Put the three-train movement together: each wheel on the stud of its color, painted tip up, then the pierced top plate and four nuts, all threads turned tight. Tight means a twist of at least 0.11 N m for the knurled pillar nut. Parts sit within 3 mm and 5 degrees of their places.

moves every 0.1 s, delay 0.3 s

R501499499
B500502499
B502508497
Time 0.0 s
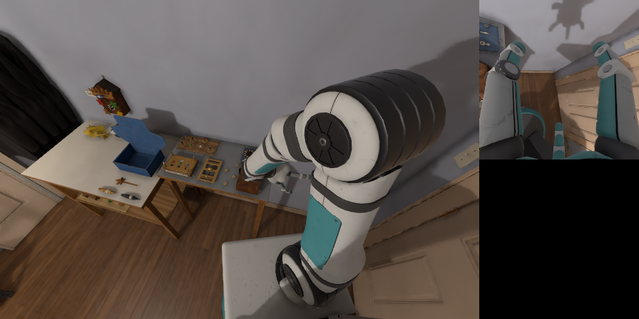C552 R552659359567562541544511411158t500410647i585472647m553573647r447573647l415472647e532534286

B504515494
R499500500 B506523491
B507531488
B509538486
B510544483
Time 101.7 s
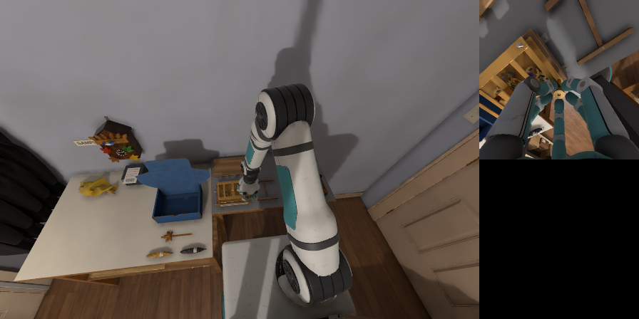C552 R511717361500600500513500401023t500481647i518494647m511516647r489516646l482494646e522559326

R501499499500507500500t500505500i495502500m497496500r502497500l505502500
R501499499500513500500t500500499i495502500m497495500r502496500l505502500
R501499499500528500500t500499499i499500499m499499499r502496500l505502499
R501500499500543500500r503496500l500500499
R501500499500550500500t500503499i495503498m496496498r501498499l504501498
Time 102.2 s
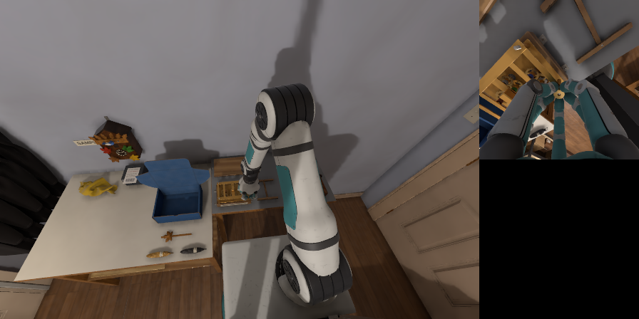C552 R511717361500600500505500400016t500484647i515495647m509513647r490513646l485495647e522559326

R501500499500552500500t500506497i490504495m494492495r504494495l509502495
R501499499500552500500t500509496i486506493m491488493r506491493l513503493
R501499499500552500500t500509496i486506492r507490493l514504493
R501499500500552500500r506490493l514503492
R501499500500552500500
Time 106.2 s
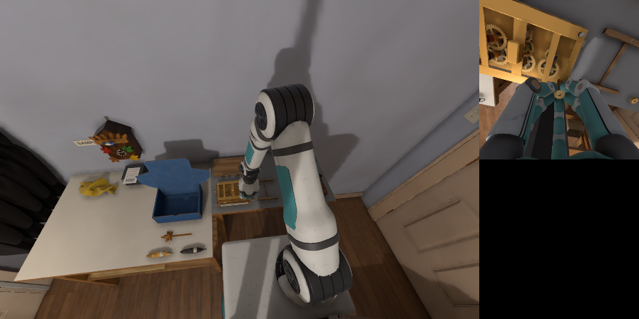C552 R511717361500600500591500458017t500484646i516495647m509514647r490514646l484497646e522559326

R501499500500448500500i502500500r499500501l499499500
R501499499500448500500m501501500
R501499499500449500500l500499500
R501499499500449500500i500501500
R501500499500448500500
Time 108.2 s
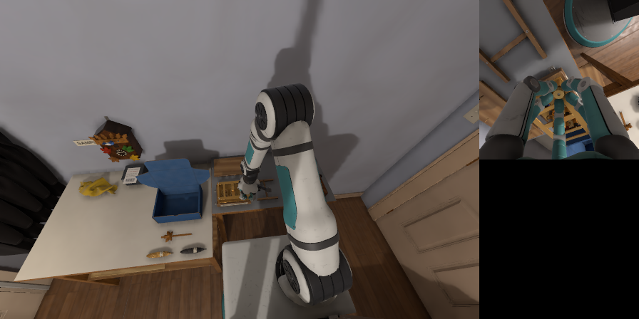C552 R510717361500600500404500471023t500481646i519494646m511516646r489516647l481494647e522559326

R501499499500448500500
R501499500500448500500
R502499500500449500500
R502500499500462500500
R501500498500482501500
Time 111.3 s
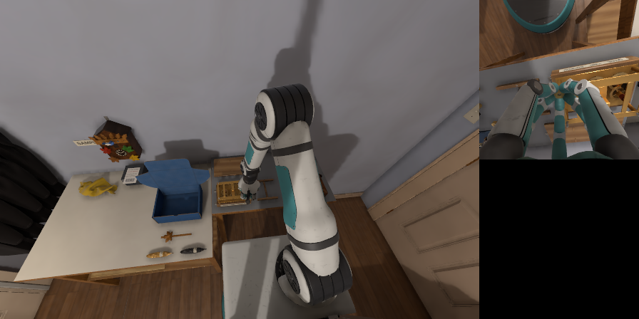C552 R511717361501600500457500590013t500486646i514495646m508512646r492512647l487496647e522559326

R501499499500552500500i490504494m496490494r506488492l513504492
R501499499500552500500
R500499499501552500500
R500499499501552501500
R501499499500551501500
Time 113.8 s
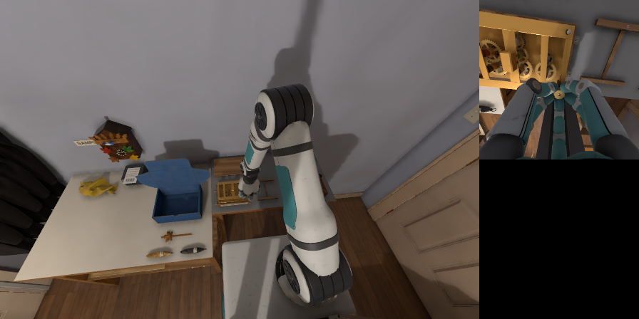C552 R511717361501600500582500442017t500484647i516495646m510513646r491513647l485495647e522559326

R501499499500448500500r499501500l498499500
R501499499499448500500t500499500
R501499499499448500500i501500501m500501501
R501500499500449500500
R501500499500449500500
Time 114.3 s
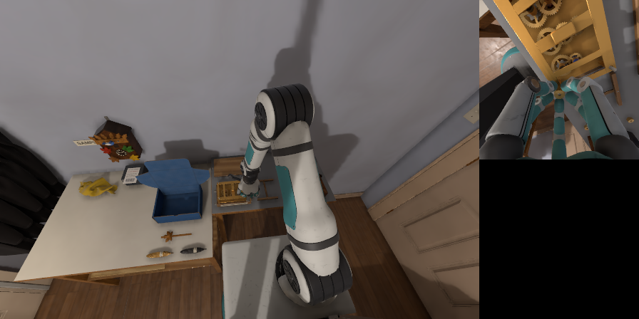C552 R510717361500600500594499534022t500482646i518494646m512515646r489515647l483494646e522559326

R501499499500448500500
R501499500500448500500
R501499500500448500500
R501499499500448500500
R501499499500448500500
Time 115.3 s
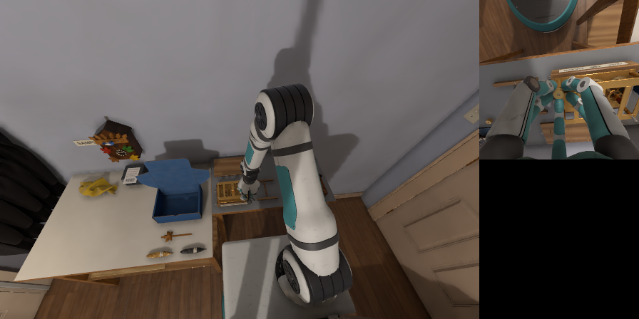C552 R510717361500600500436500577023t500481647i519494647m512516647r489515647l482494646e522559326

R501499499500448500500
R501499499500448500500
R501499499500449500500
R501499499500449500500
R501500499500448500500
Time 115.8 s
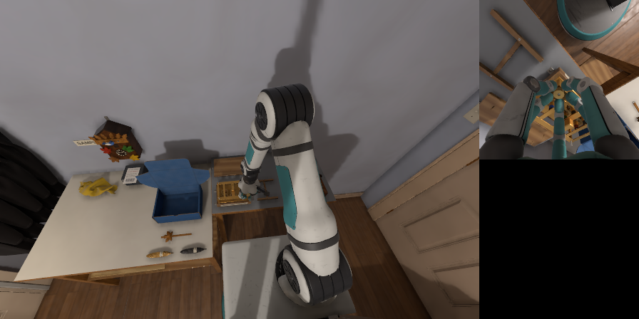C552 R511717361500600500400500490023t500481647i519494647m512516647r489515647l482494646e522559326

R501500500500448500500
R501499500500448500500
R501499499500448500500
R501499499500449500500
R501499499500462500500
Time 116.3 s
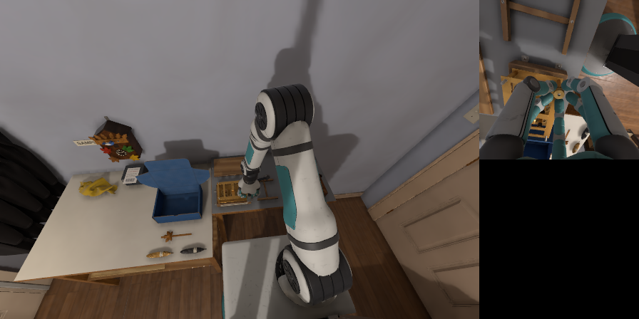C552 R510717361500600500451500413023t500481647i519494647m512516647r489515647l482494646e522559327

R501499499501482500500
hold
hold
Ri499500500
R501499499500501500500t500504500i496502500m497497500r502497500l503501501
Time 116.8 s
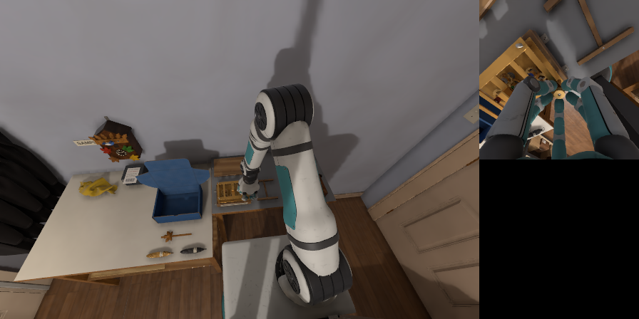C552 R510717361500600500513500401023t500481647i519494647m512516647r489515647l482494646e522559326

R501499499500503500500t500505500i494502500m497496500r503496500l504501501
R501499499500507501500t500505500m497496500r503496500
R501499499500513501500t500505500i494502500m497495500r503496500l506502500
R501499499500528500500t500499500i499500499m499499499r503495500l506502499
R501500499500543500500t500502499i497501498m498498499r501498499l503501499
R501500499500550500500t500505497i492503495m495494496r503495496l506502496
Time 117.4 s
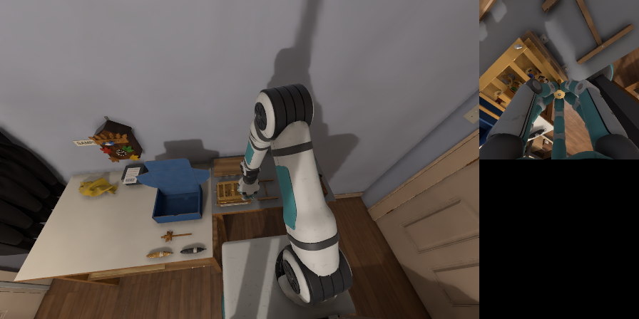C552 R510717361500600500508500400016t500484647i515495648m510513647r491512647l485495647e522559326

R502500499500552500500t500509495i487505493m493491494r505491493l510503493
R502500499500552500500t500511494i485506491m492488492r507489492l513504492
R501499499500552500500t500510495i486506492
R501499499500552500500
R501499499500552500500
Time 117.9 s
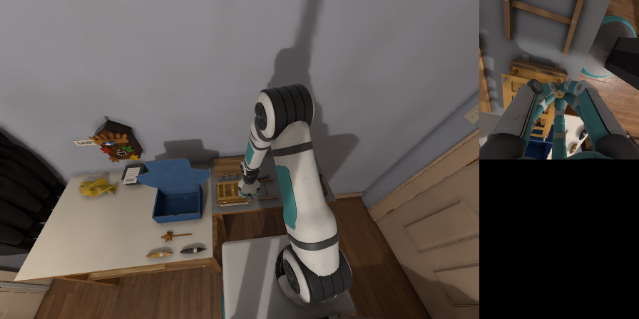C552 R510717361500600500438500422013t500485647i514495647m508512647r492511647l487496647e522559326

R501499498500552501500
R501499498500552501500
R501499498500552500500
R501499499500552500500
R501499499500552500500
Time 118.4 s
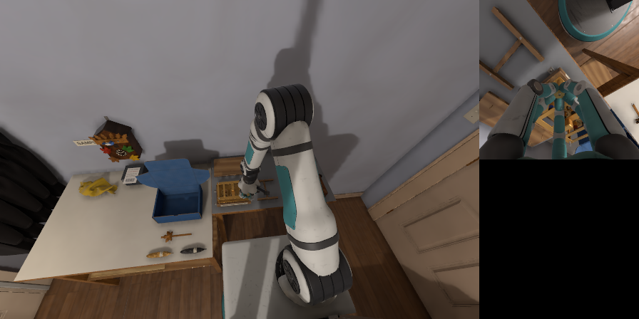C552 R510717361500600500400500507012t500485647i513495647m508512647r493511646l487495647e522559326

R501499499500552500500m495488493
R501499498500551500500
R501499499500551500500
R500499499500552500500
R500499499501552500500
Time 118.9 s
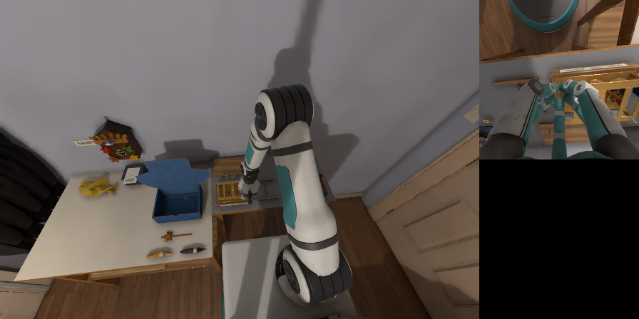C552 R511717361500600500449500586012t500486647i513495647m508512647r493511646l487496647e522559327

R501499499501552501500
R501499499500552501500
R500499499500552500500r506488493
R500499499500552500500
R501499499501552500500
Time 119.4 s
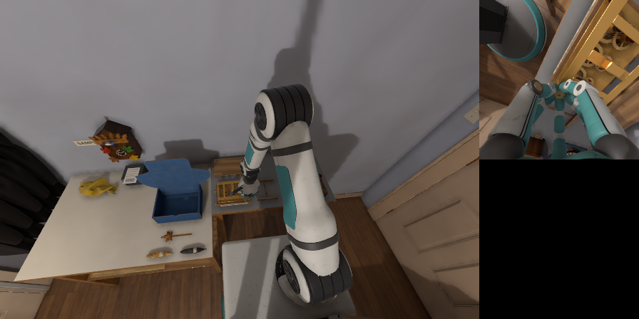C552 R511717361500600500541500591013t500486647i513495647m508512647r493512646l487496647e522559327

R501499499501552500500
R501499499500552500500
R501499500500552501500
R501499500500551500500
R501499499500551500500
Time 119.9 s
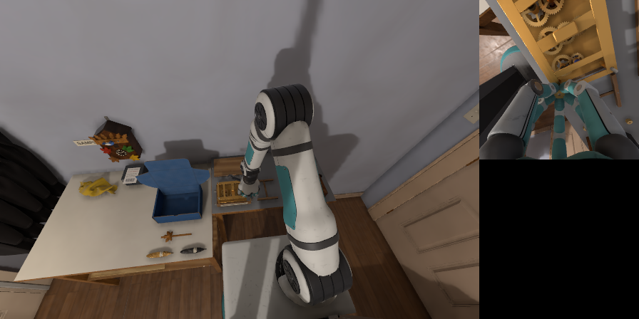C552 R511717361500600500598499518013t500486647i514496647m509512647r493511647l487496647e522559327

R501499499500552500500
R501499499500539500500
R501499499500518500500
hold
hold
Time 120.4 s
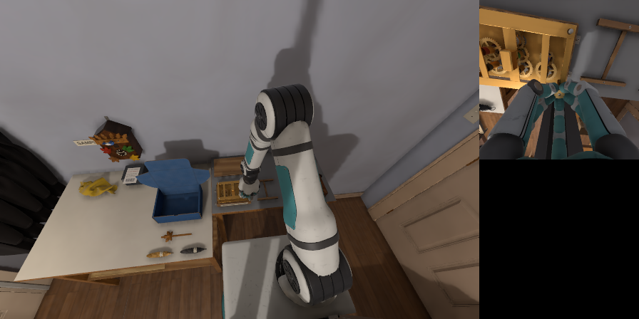C552 R511717361500600500571500429013t500486647i514496647m509512647r492511646l487496647e522559327

R501499499501498500500t500507496i490504495m496491495r504492495l508503495
R501499499500497500500t500502499i497501499m499497499r501497499l502501499
R501499499500493500500t500499500i501500500m500501500r500501500l499500500
R501499500500487500500
R501499499500472500500t500499500m501500500r500501500
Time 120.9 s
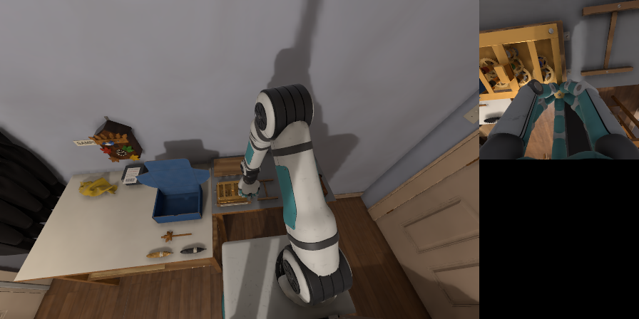C552 R510717361500600500559500420013t500486647i514496647m509512647r492511646l487496647e522559327

R501499499500457500500i501499499m501500499r500501499l499500499
R501499499500450500500t500497499i503498499m503502499r498503499l497499499
R501499499500448500500t500496499i503497499r498504499l496499499
R501499499500448501500t500497500i503498500r498503500l497499500
R501499500500448501500i502499500
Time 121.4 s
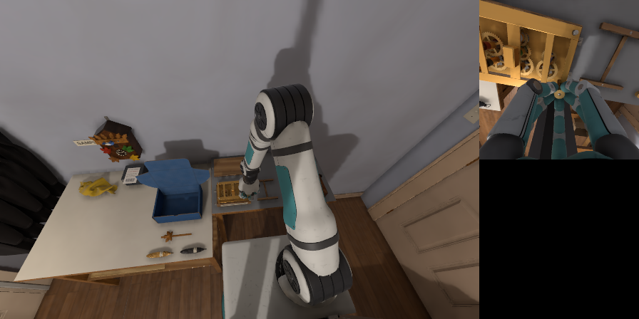C552 R510717361501600500587500450017t500484647i516496648m509514647r491513647l485495647e522559326

R502499500500448500500r499500500
R502500499500448500500i500501500
R501500499500449500500
R501499499500449500500
R501499499500448500500i499500500
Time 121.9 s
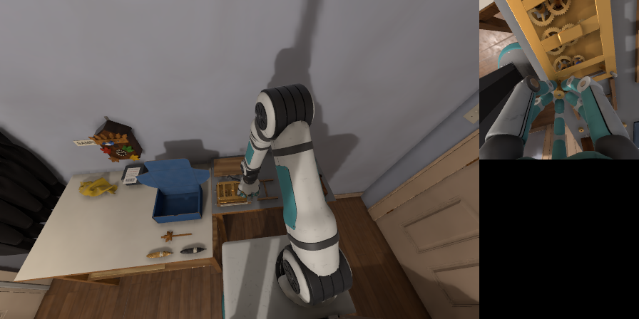C552 R510717361500600500590500543024t500480647i519493647m512516646r489516646l482494646e522559326

R501499499500448500500
R501499499500448500500
R501499499500448500500
R501499499500448500500
R501499499500449500500
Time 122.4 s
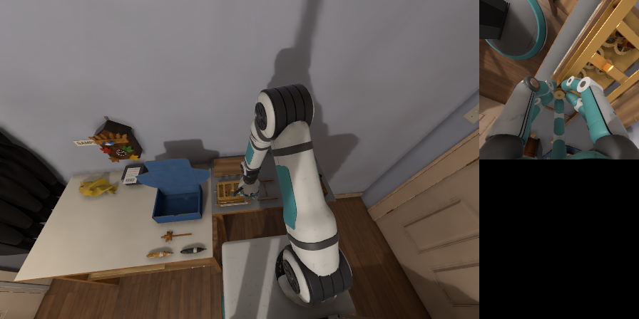C552 R511717361500600500517500599024t500480647i519494647m512516646r489516646l482494646e522559327

R501499499500449500500
R501499500500448500500
R501499500500448500500
R501499499500448500500
R501499499500448500500
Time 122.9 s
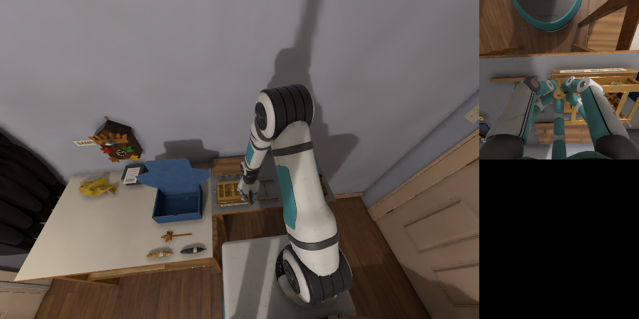C552 R510717361500600500429500570024t500480647i518494647m512516646r489516646l482494646e522559327

R501499499500448500500
R501499499500449500500
R501500499500449500500
R501499499500448500500
R501499499500448500500
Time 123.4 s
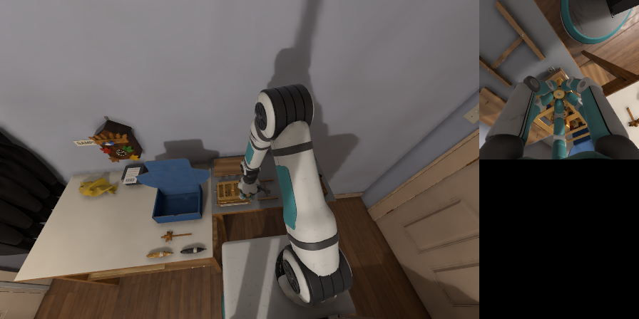C552 R510717361500600500402500481024t500480647i518494647m512516646r489516646l482494646e522559327

R501499499500448500500
R501499499500448501500
R501499499500448501500
R502499499501462500500
R502499499501483500500
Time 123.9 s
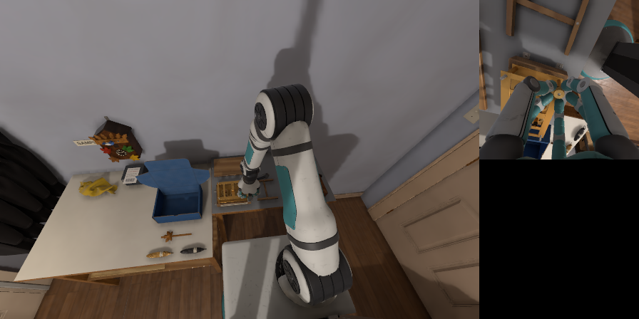C552 R510717361501600500460500408024t500480647i518494647m512516646r489516646l482494646e522559327

R501499499500496500500
hold
Rt500501500i499500500
R501499500500501500500t500504500i496501500m498497501r502498501l503501501
R501499499500502500500t500505500i495502500m497496501r502497501l504502501
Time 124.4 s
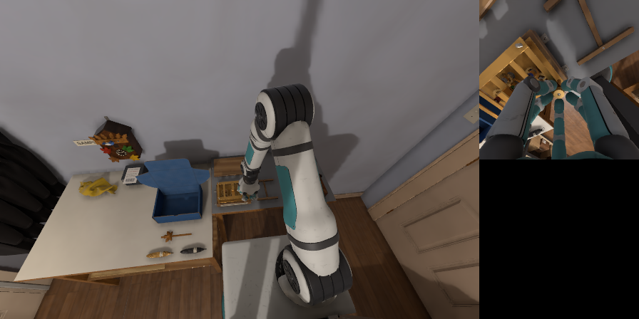C552 R511717361500600500513500401024t500480647i518494647m512516646r489516646l482494646e522559326

R501500499500505500500t500505500i495502500m497496500r503496500l505502500
R501500499500509500500t500506499i494502499m496494499r503495499l506502499
R501499499500522500500t500500499i499500499m496494499r503495499l502501499
R501499499500539501500t500502499i497501498m498498498r501499499l503501498
R501500499501549501500t500506497i491503495m494493495r504494496l509502495
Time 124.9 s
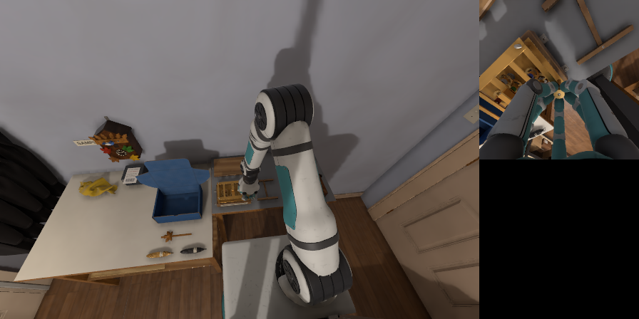C552 R510717361500600500509500400017t500484647i515495647m510513648r490514647l485495647e522559327

R501499499500552500500t500511495i485506492m491489491r507490493l515504492
R501499499500552500500t500513493i482506489m489486489r509487490l518505489
R501499499500552500500i483506490r509488491l517505490
R501499499500552500500i483505490m489487490
R501499499500553500500
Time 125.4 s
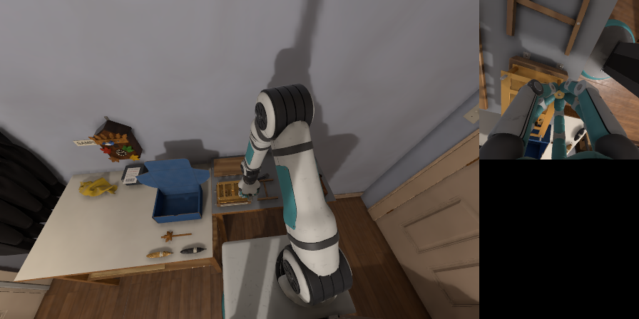C552 R510717361500600500443500418013t500486647i514495647m509511647r492511646l486496647e522559327

R501498499500553500500l517504490
R501499499500552500500
R501499499500552500500
R501498499500553500500
R501499499500553501500
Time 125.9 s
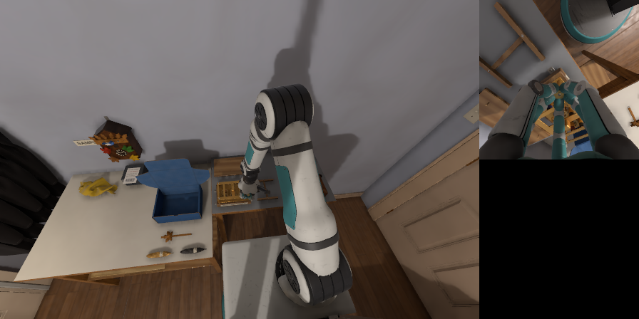C552 R511718361500600500400500501012t500486647i513496647m509511647r492511646l486496647e522559327

R501499499501552501500
R501498499501552500500
R501499499500553500500
R501499499500553500500i484504490m488488490
R501498500500553500500
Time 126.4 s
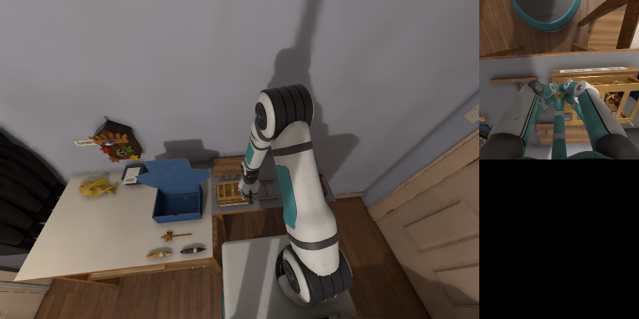C552 R511718361500600500445500583012t500486647i513496647m509511647r492511646l487496647e522559327

R501499500500552501500
R501499499500552501500
R501498499500553500500
R501499500500553500500i484505491m487488490r507486491
R501499500501552500500
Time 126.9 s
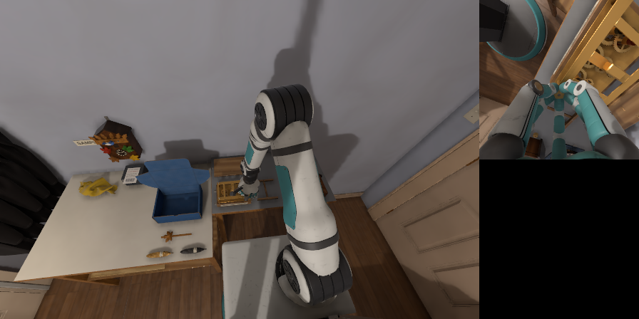C552 R511718361500600500538500592012t500486647i513495647m509511647r492511646l487496647e522560327

R502498499501553500500i487510492m486490491r503484491l518498490
R501498499500553500500i489512492m486492491r501483491l519495490
R501498499500550500500i490513492m485492491r500482491l519494490
R501498499500546500500t500512493i490514492
R501498499500541500500i490515491m485493491r499481491l520493489
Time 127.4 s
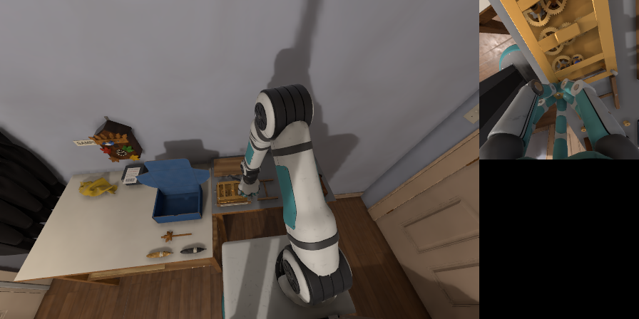C552 R511718361500600500598500520012t500486647i510491646m510509646r496514646l486500646e522560327

R501499499500537500500
R501499499501534500500i491517491m484493491r499480491l520492489
R501498500501530500500
R502498500500523500500
R502499499500512500500m482492490r506483490l516501491
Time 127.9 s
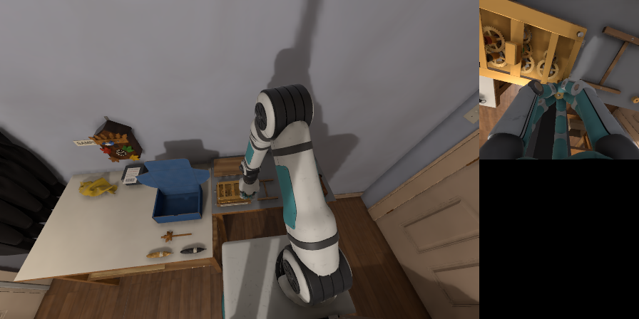C552 R511718361500600500582500443012t500486647i510491646m510509646r494513646l486499646e522560327

hold
R501499498500501500500i488507493m482494491l516505491
Rt500511494i490504495m483493491r508483489l513512491
R501499499500500500500
hold
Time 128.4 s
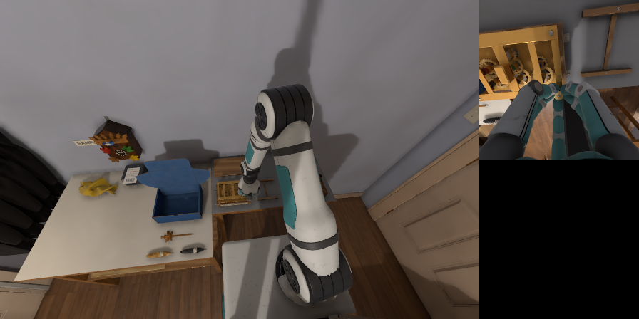C552 R511718362500600500559500420012t500487646i512500646m510509646r489512647l490489646e522560327

Rm483494490l515510490
Ri491503494r509482488
Rt500507497i494502497m492494495r506488493l510506494
R500499497t500501499i499501499m498499499r502497499l503502499
R500499496t500499500i501500500m501500500r500500501l499500500
Ri501500500m499501500r499500500
Rt500500499i501500499r499500499l499500499
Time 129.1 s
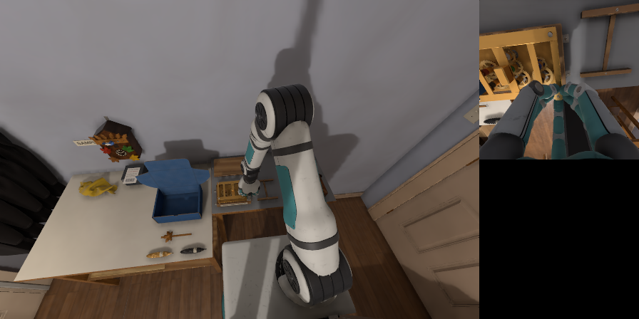C552 R511718362500600500559500419013t500488646i511499646m509510646r489513647l488491646e522560327

Rt500500499i501501499m498501499r499501499
Rt500497499i504500499m500503499r497503499l497499499
Rt500495500i507498500m501506499r497504500l495500500
Rt500494500i506497500m502506499r499503500l495502500
Ri504496501m501504500r500501500l496503501
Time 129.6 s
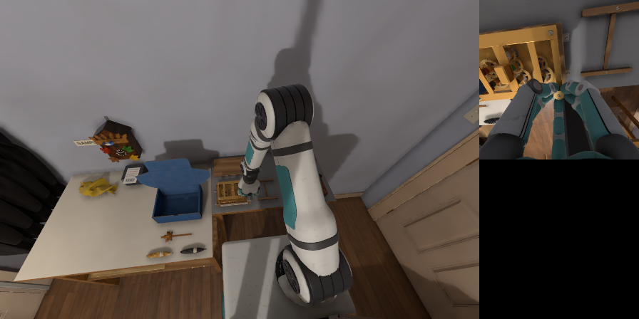C552 R511717361500600500559500419017t500485646i515498646m511512647r488515647l486490646e522559326

Rr501500500
Ri500498500
Rl499501500
hold
hold
R501490499m501500501
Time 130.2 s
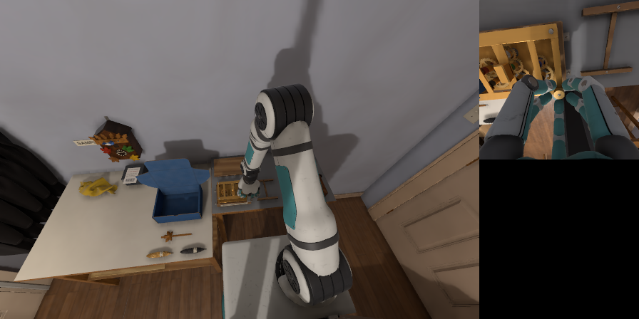C552 R511718361500600500559500419027t500479646i520493646m512518646r487517647l480493647e522559327

R503482499500497500500
R513483500500484500500m501500500
R523490501500469500500
R529496501500460500500
R530500501500458500500
R530503501500457500500
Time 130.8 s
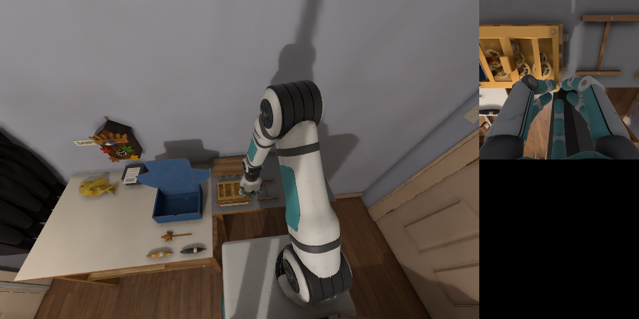C552 R514712362500600500571500430027t500479646i520493646m513518647r487517647l480493647e524556324

R530504501500457500500
R530504501500457500500
R530504501500457500500
R530505501500457499500
R530506502500457499500
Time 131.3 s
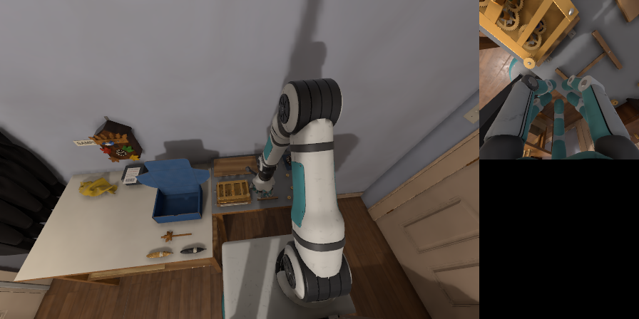C552 R529713363500600500600500501028t500479646i520493646m513518647r487517647l480493647e533555325

R529507502500457500500
R529507501500457500500
R530508501500457500500
R530509501500457500500
R530510501500457499500
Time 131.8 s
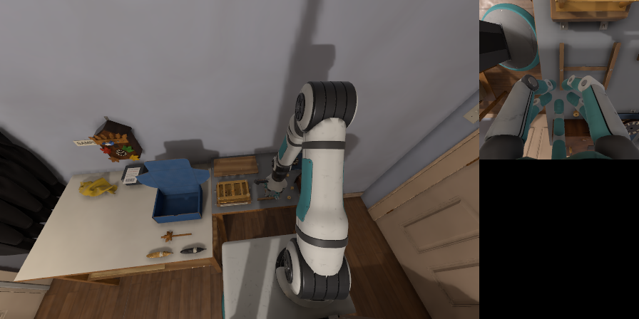C552 R545717364500600500569500572028t500479646i520493646m513518647r487517647l480493647e543558328

R529510501501457499500
R528512501500458500500
R527514501500460500500
R522515501500467500500
R516514500500477499500
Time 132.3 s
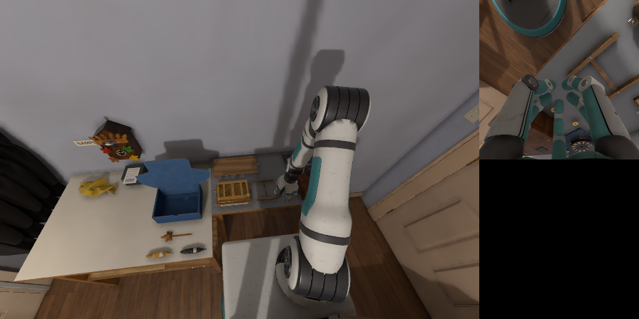C552 R560722365500600500497500600028t500479646i520493646m513518647r487517647l480493647e553563331

R509509500501487499500
R503505500
R500502499500499500500
hold
hold
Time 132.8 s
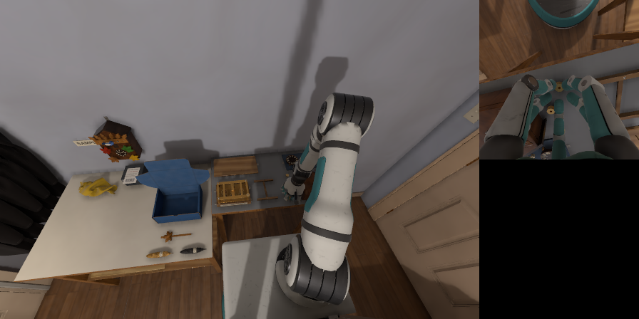C552 R569729365500600500453500588028t500479646i520493646m513518647r487517647l480493647e561569335

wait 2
R500506499
R500512500
R500511500
R500507499
R500503499
